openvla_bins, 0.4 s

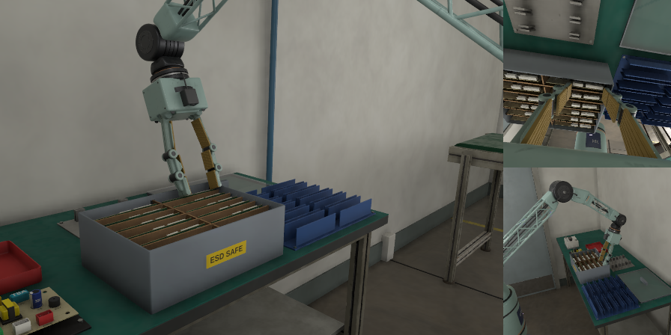R -122 34 1028, 27 96 -6, 69 -16 70, 78. Base. Camera 1160, 2 -97 -24

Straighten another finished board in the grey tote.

126 128 129 114 131 113 114 128 128 128
